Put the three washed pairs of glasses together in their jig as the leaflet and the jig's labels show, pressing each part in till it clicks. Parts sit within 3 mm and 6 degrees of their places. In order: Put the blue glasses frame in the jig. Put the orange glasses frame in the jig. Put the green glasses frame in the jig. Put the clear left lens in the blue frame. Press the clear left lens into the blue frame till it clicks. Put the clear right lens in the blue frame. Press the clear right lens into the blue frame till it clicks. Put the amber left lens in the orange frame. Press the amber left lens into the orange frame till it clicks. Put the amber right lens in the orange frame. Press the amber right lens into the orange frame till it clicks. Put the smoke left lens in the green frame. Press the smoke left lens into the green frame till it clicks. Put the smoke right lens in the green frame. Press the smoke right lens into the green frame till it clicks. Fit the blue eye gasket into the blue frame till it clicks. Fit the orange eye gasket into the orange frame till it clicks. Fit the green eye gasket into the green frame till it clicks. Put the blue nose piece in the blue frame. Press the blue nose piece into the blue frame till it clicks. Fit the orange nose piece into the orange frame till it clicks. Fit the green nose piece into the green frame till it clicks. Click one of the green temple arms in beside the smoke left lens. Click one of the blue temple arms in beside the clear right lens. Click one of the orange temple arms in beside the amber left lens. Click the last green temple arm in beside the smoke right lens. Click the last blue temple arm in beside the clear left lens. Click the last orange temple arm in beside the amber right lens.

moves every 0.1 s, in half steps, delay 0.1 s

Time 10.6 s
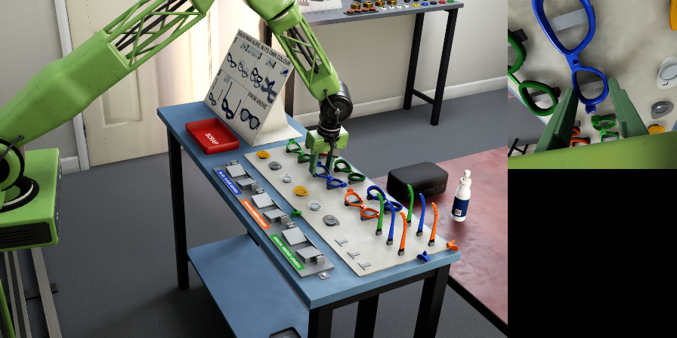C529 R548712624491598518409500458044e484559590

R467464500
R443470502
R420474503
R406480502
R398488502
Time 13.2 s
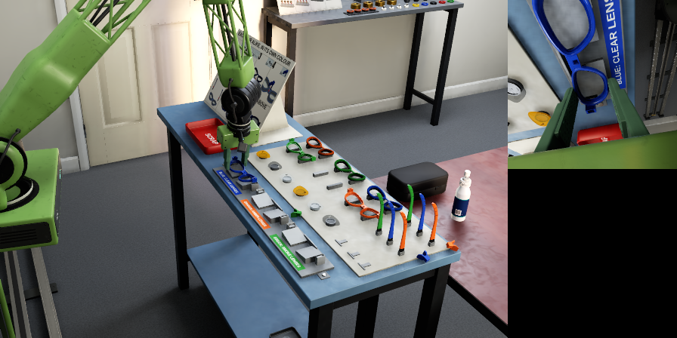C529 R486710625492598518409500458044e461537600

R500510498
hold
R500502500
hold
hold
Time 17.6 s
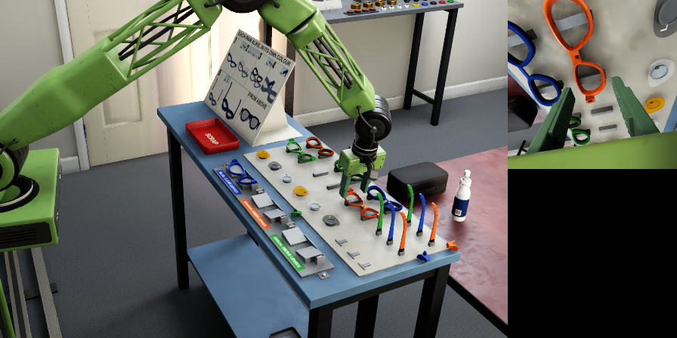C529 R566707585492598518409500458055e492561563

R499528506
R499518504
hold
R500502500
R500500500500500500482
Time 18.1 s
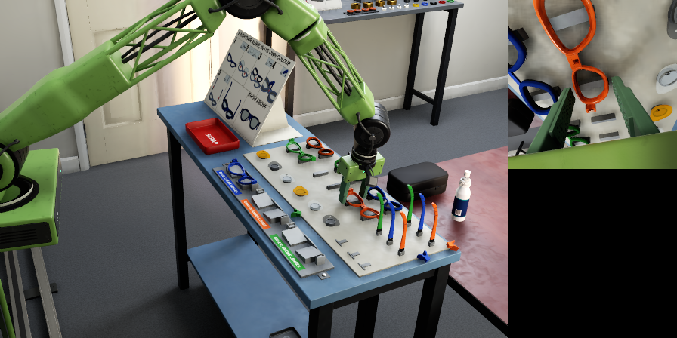C529 R566712586492598518410500457055e494564564

hold
hold
hold
hold
hold
R500500500500500500490
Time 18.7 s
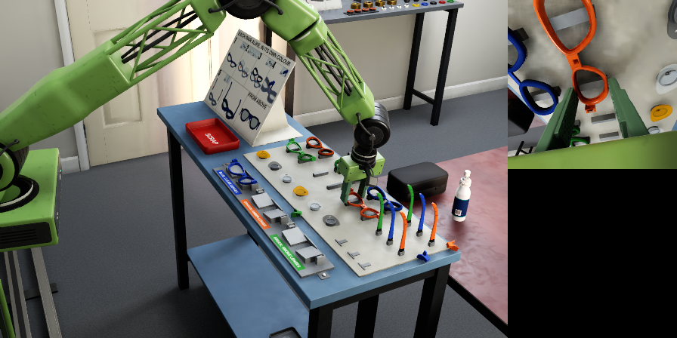C529 R566712586492598518410500457044e494564564

hold
hold
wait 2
R498486499
R492470500
R469464499
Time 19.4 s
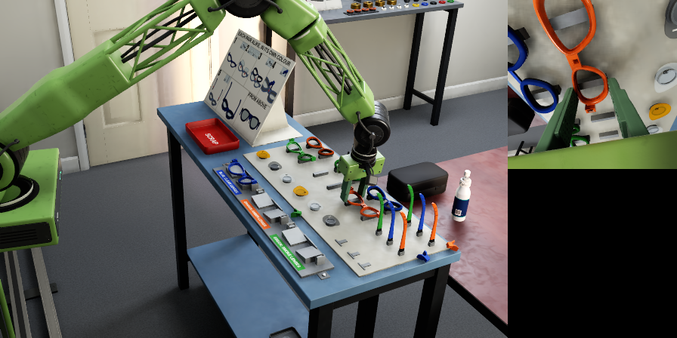C529 R565709586492598518410500457044e493562564

R444470499
R421474498
R405480498
R399488498
R399492498
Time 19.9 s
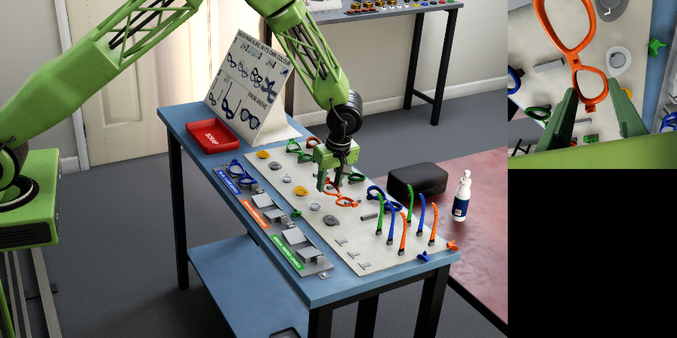C529 R547703586492598518409501457044e484550564

R399494498
R399498498
R399500498
R403504499
R413506498
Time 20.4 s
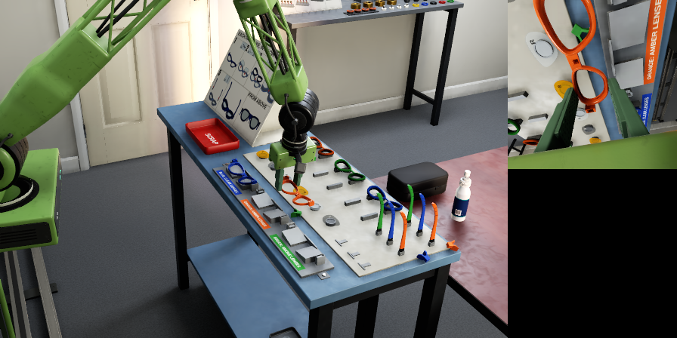C529 R517703585492598518409501458044e472536565

R428510499
R451514500
R471518499
R487520499
R498516499
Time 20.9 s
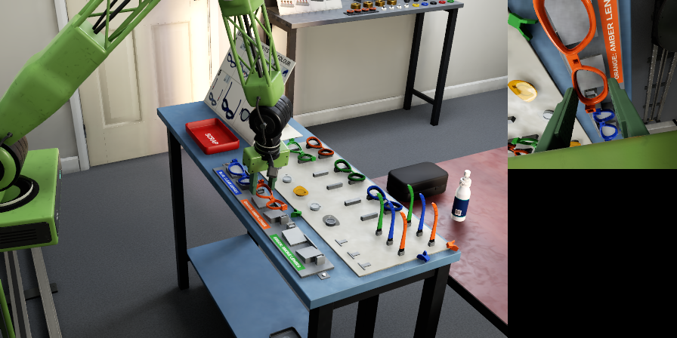C529 R505707585492598518410500457044e471536566

R500512500
R500508500
R500504500
hold
hold
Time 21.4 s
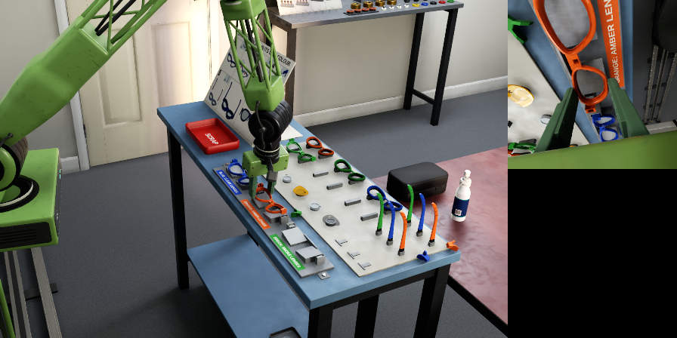C529 R505709585492598518410500457044e472537567

R500502500
R500504500
R502508500
R502510500
R500512500
R500510500
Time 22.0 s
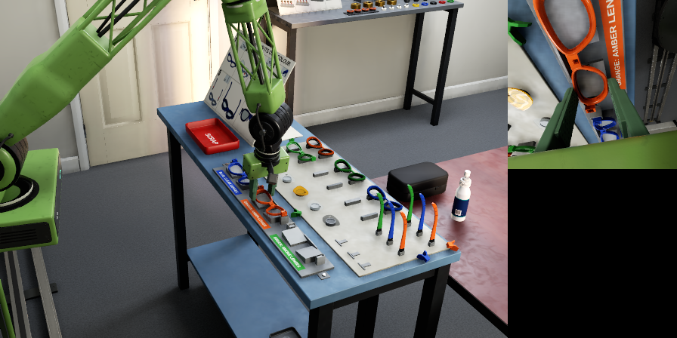C529 R505711585492598518410500457044e474539567

R500506500
hold
hold
R500502500500498500514
R500502500500498500509
hold
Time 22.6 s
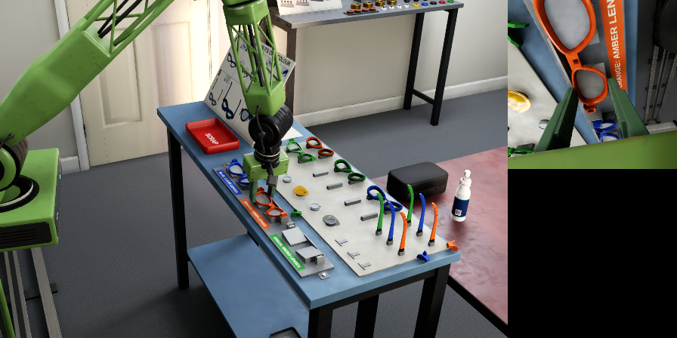C529 R505712585492598518410500457048e474540567

hold
hold
hold
R500484502
R502468508
R509460527
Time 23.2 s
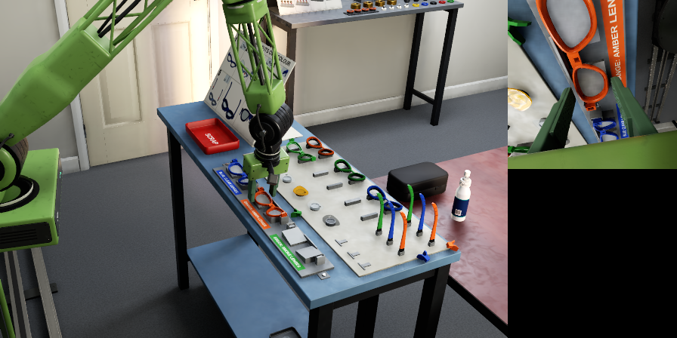C529 R505708585492598518410500457053e472537567

R516462548500500500505
R523466570
R527472586
R531480595500500500497
R534486597
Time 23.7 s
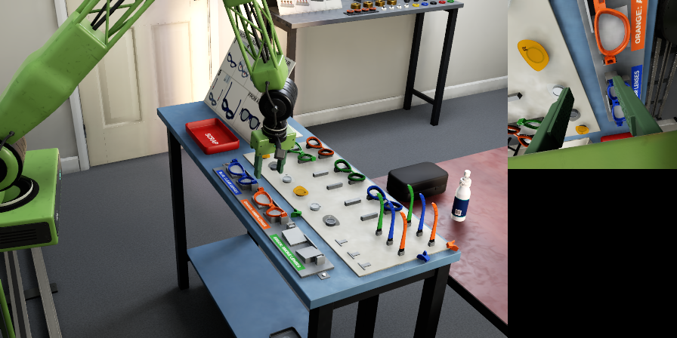C529 R511700605492598517410500457056e466535579

R532488597500502500500
R532492597
R532494597
R532496597
R534498597
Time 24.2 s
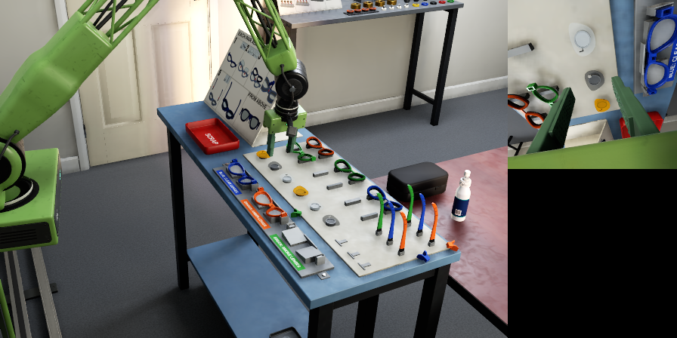C529 R520698631491598517410499457055e466540595

R532498597
R531504595
R530512591
R528516580
R522522565
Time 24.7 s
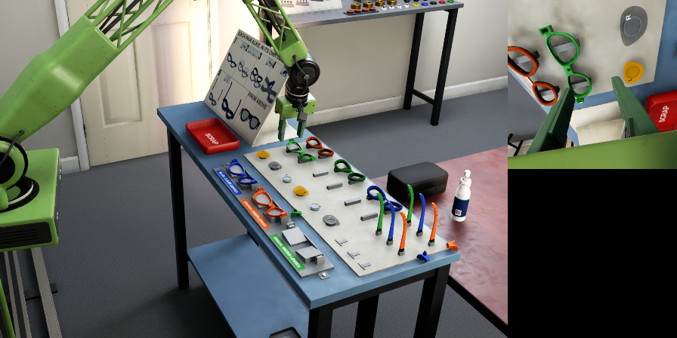C529 R528700656491598517410499457055e468549609

R514526542
R507526521
R502522508
R500518502
R500514500
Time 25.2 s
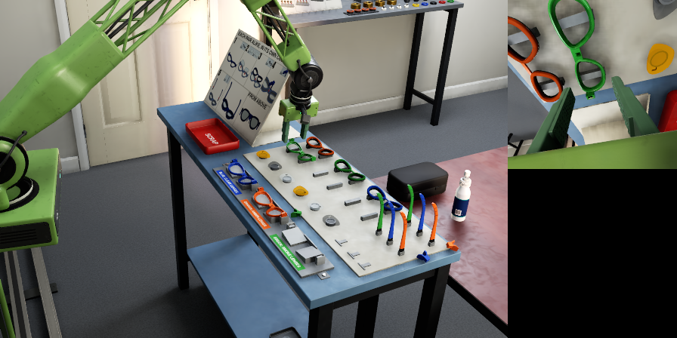C529 R530706662492598517410500457055e471555614

R500508498
hold
hold
hold
R500512502
R499526504
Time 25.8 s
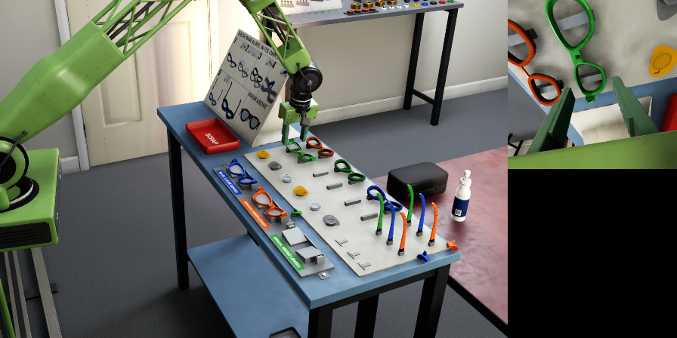C529 R530707662492598517410500457055e471556614

R499526504
R499518502
hold
hold
R500500500502500500482
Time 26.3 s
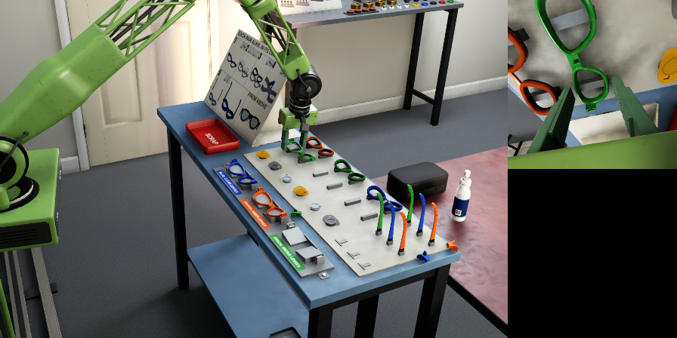C529 R530712663492598517410500457055e473559616

R500500500
hold
hold
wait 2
R501484494500500500490
R498470484
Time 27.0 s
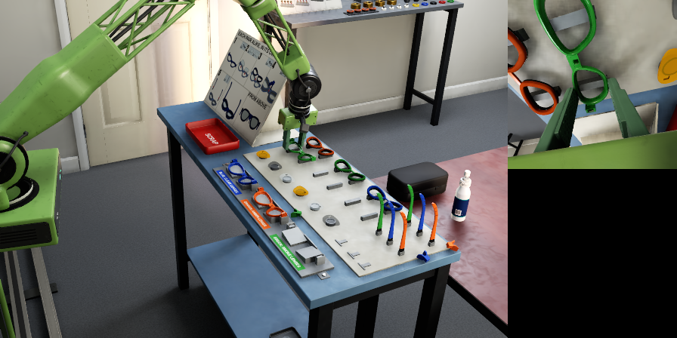C529 R530712662492598518410500457044e473558615

R496466458
R498474431
R496480408
R495484394
R494488390
